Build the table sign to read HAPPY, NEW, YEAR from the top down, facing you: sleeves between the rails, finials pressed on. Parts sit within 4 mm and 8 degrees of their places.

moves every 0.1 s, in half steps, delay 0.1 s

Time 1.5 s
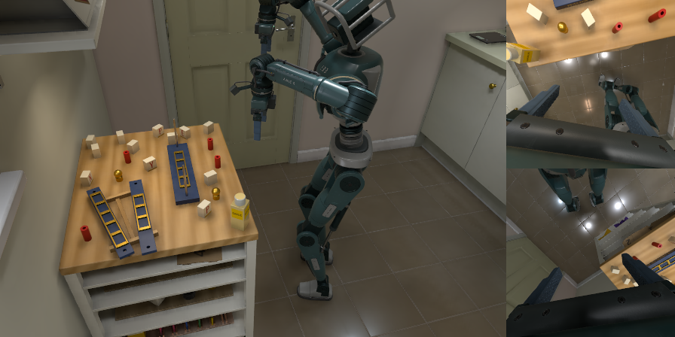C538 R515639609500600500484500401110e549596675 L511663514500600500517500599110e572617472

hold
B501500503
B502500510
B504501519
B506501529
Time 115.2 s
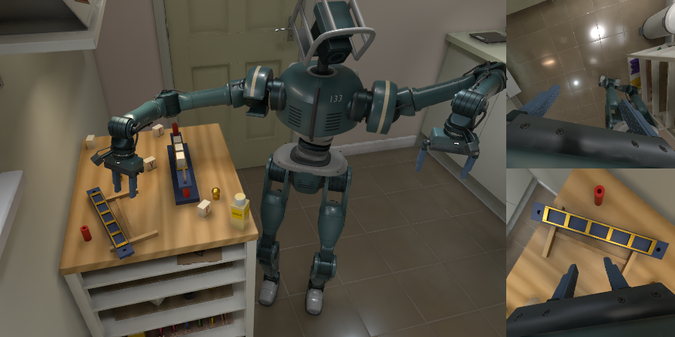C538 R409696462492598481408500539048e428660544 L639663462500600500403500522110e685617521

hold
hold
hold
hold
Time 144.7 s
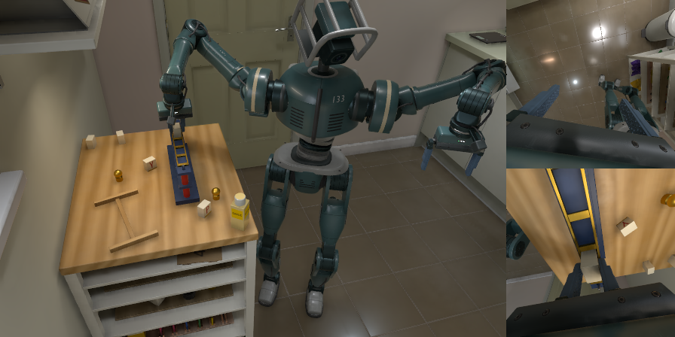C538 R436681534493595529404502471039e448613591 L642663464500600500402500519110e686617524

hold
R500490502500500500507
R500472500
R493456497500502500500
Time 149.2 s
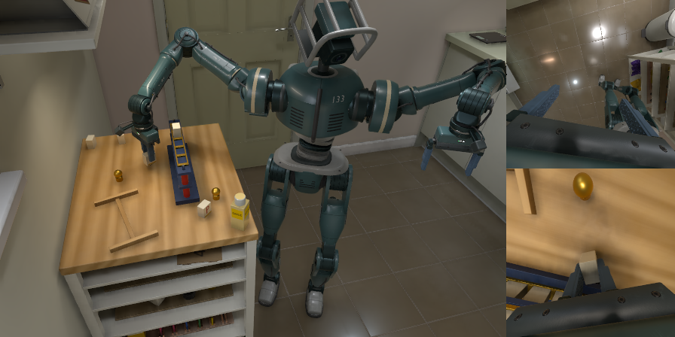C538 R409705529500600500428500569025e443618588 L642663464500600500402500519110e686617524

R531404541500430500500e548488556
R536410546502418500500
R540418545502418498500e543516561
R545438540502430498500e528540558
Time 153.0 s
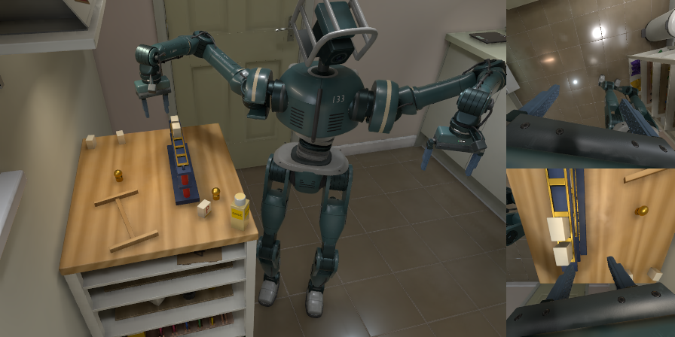C538 R413671544499600505417502445060e450628606 L642663464500600500402500519110e686617524

R389544526510448510500
R387544529508446511500
R385546529506444511500
R385546529505444513500e475526478
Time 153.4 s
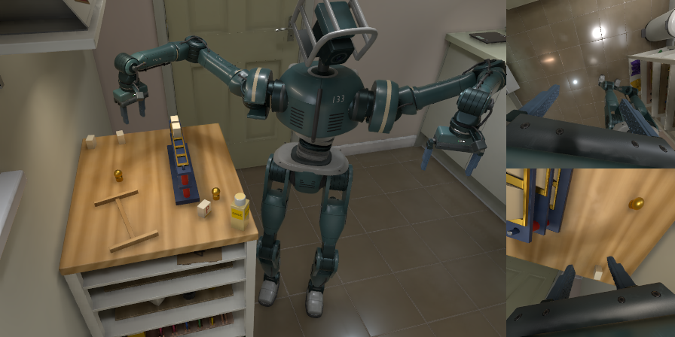C538 R392680549491599509440502420060e446631602 L642663464500600500402500519110e686617524

R383546527505444513500e475532476
R385544525503446514500
R387546525501446516500
R387546525501446516500
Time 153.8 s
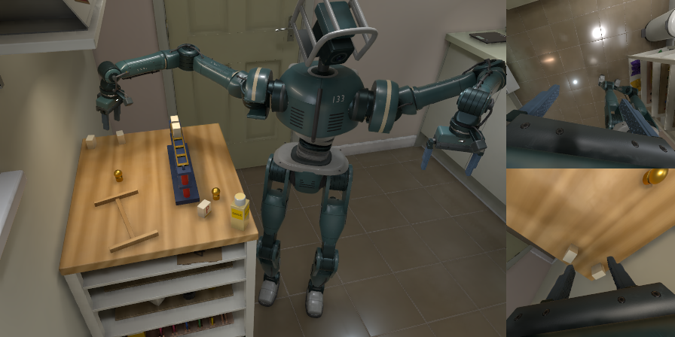C538 R367690555480598506478501402060e440637596 L642663464500600500402500519110e686617524

R394544523500456512500
R412544520500474508500
R440538514499490504500
R467528507
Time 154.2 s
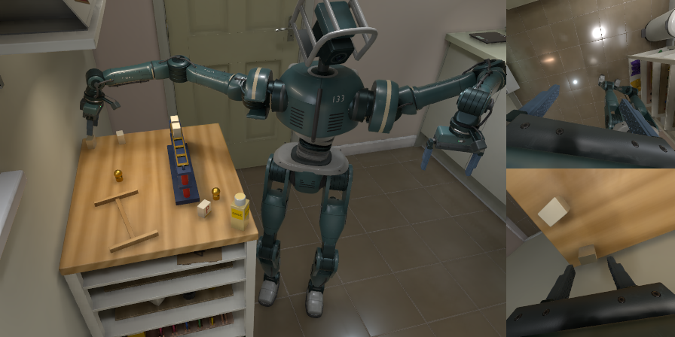C538 R345699561472596498509501400060e433644584 L642663464500600500402500519110e686617524

R486516503500500502500
hold
R500502500500500502500
hold
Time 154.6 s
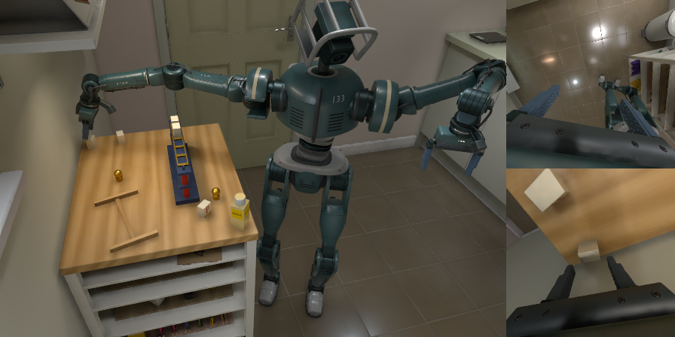C538 R341704562471596498510501401060e430647578 L642663464500600500402500519110e686617524

R500500500
hold
hold
R500516500500500500493
R500534500
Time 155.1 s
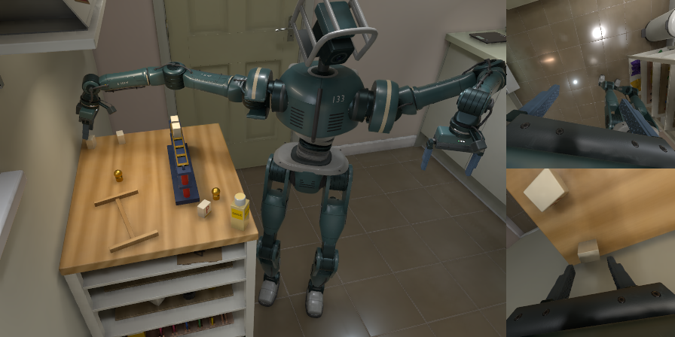C538 R341704562471596498510501401060e431647578 L642663464500600500402500519110e686617524

R500540500
R500538500
R500528500
R500518500
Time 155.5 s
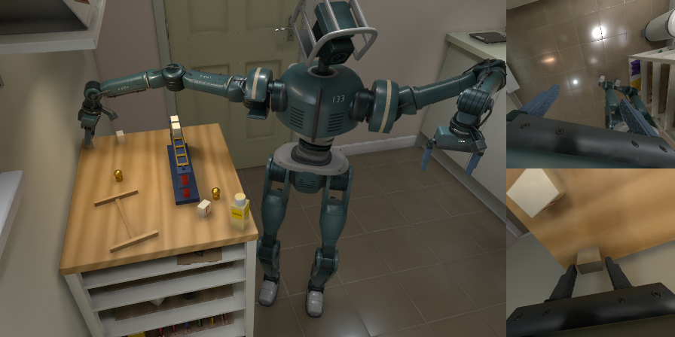C538 R341712562470596498511501401053e430649577 L642663464500600500402500519110e686617524

hold
hold
R500500500500500498460
R500500500500500498460
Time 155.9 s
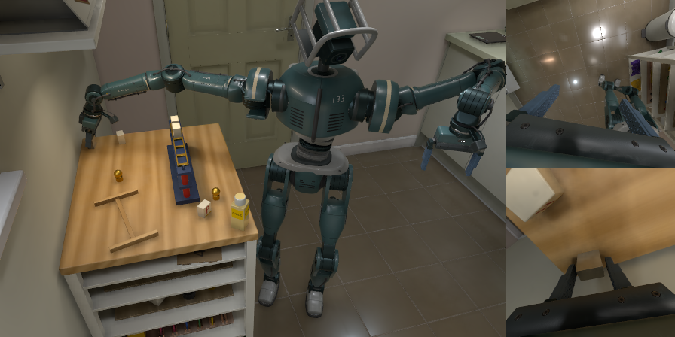C538 R341714562470595498510501401053e430649577 L642663464500600500402500519110e686617524

R500500498500500500460
R500500500500500502460
hold
hold
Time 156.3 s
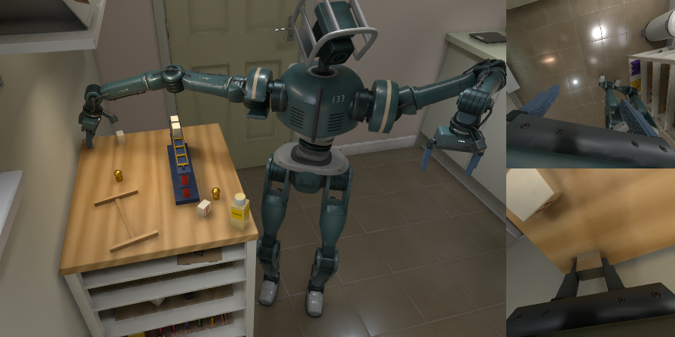C538 R341714562470596498510501401039e430649577 L642663464500600500402500519110e686617524

hold
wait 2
R502482500
R507464496
R524456487
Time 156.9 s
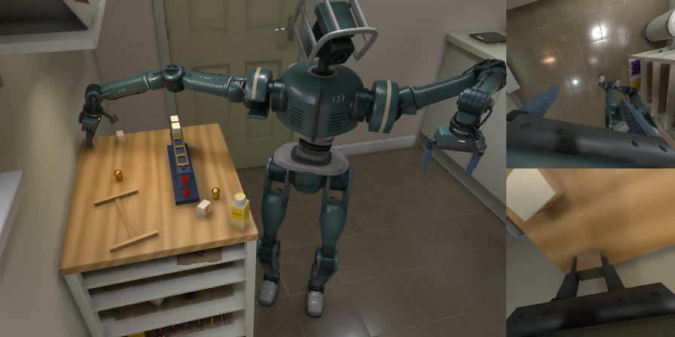C538 R341711561470596498510501401039e431647579 L642663464500600500402500519110e686617524

R541458471500506500500e520478549
R558460462500532500500
R571464457500558498500
R580468453500574498500
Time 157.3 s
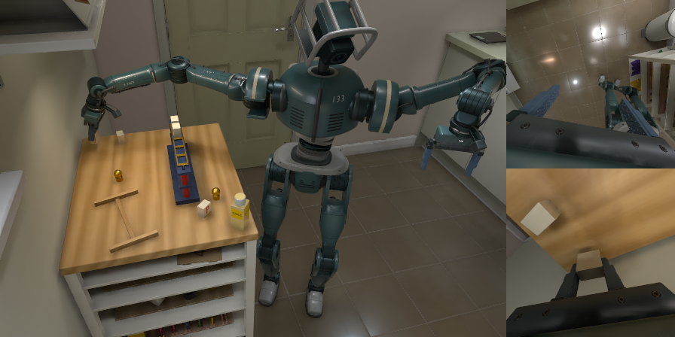C538 R349703556470595501500501400039e434643587 L642663464500600500402500519110e686617524

R588470450500582500500
R592468449500584500500e499496496
R594468449500586498500
R593468447498586498500
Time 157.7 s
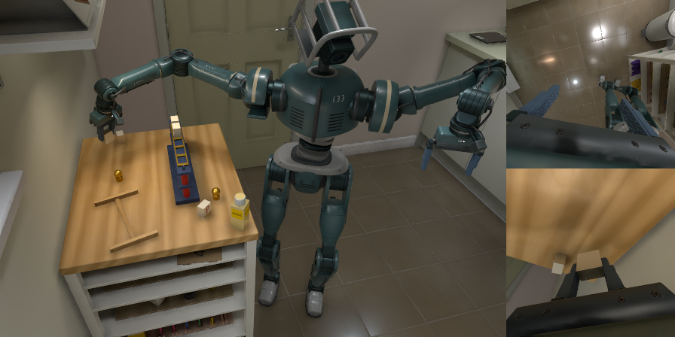C538 R370695544477595519438501421039e435639588 L642663464500600500402500519110e686617524

R595470444500586498500
R597470444500584498500
R597470442500584498500e484510460
R593470445500582498500e486502460
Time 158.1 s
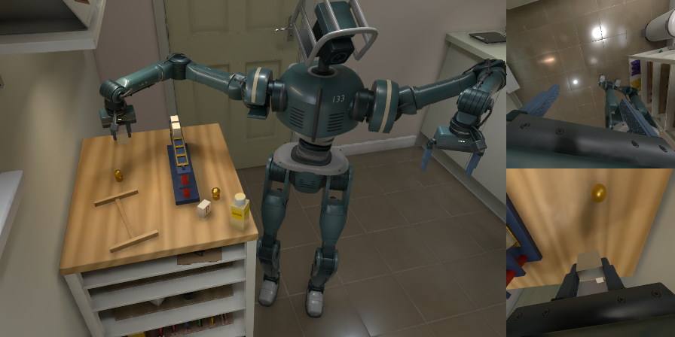C538 R388689534490595528406500466039e433640583 L642663464500600500402500519110e686617524

R589472446500578498500e489498464
R589472446500576498500e494486471
R592470441499580496500e496480472
R596468438499584496500e497482474
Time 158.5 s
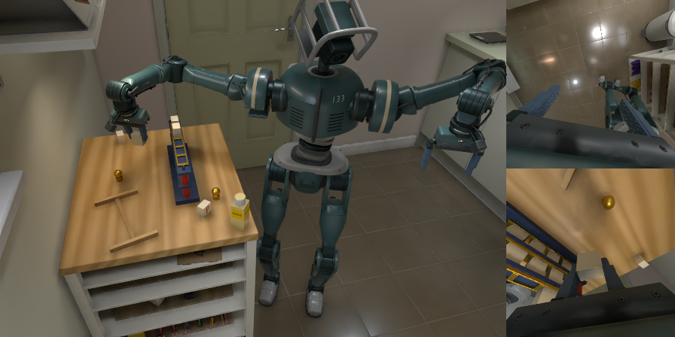C538 R407682522507595529403499525039e431639576 L642663464500600500402500519110e686617524

R598470438497584496500e503466483
R595474446497580496500e515436495
R586480462499568496500e527416505
R578488480499560496500e528434517
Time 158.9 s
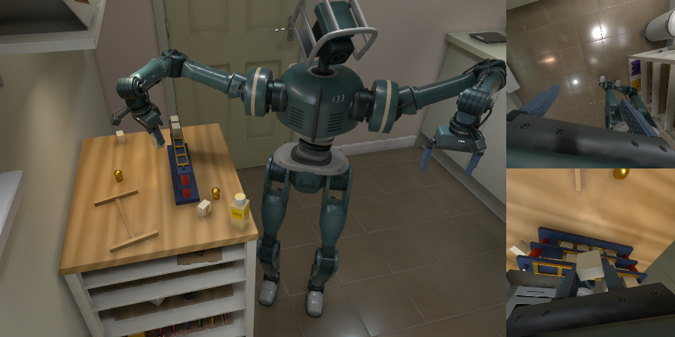C538 R430675509524595518440500580039e433626573 L642664464500600500402500519110e686617524

R569496498497554496500e527456533
R555504507498540498500e521476535
R534510507500520498500
R517510503
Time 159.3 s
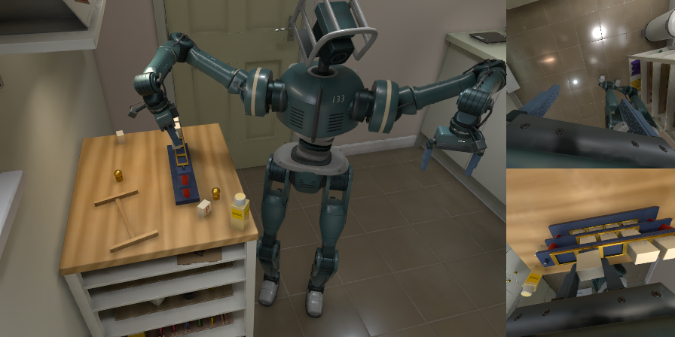C538 R443674508528595509469500595039e438619578 L642663464500600500402500519110e686617524

R504506501
R500502500
hold
hold
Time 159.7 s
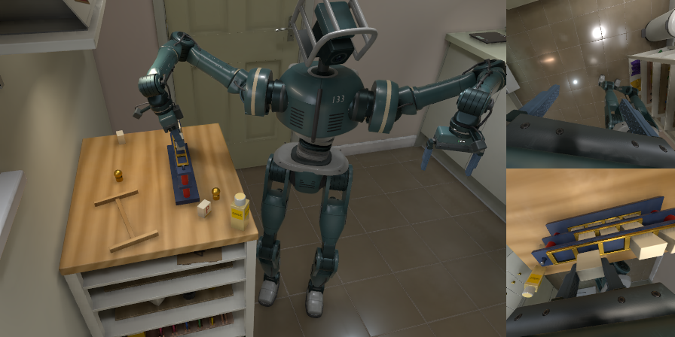C538 R445675509530595508471501596039e438619579 L642663464500600500402500519110e686617524

hold
R500508500
R500516500500498498500
R500516500
R500514500
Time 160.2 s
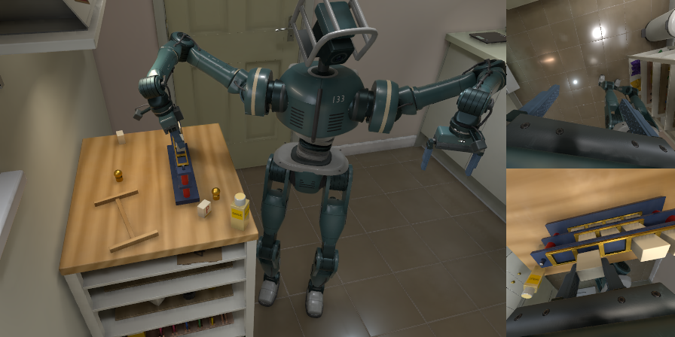C538 R445678509530595508470501596039e437620579 L642663464500600500402500519110e686617524

R500514500
R500512500
hold
hold
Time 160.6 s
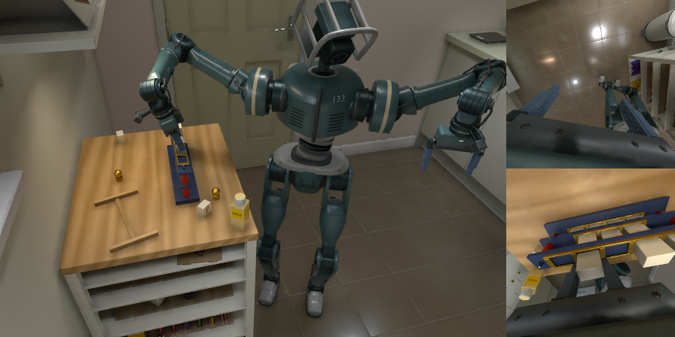C538 R445679509531595508470501595039e437621578 L642663464500600500402500519110e686617524

hold
R498500498
R498490500
R498484500
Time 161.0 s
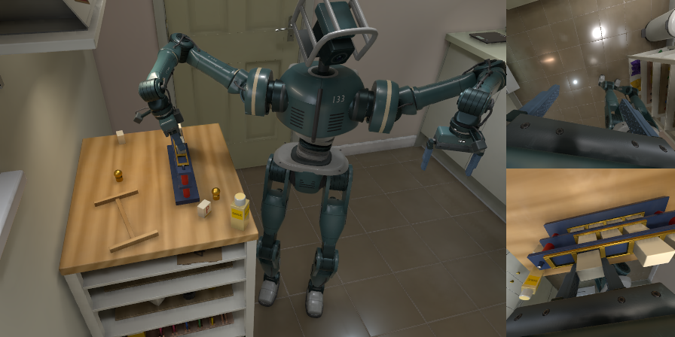C538 R445679508530595508470501595039e437621578 L642664464500600500402500519110e686617524

R500484500
R500490500
hold
hold
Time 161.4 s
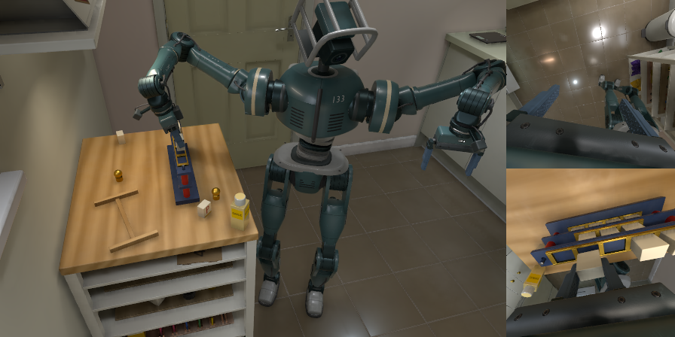C538 R445676509530595508470501595039e438620579 L642663464500600500402500519110e686617524

hold
R500508500500502500500
R500514500500502502500
R500514500
R500512500
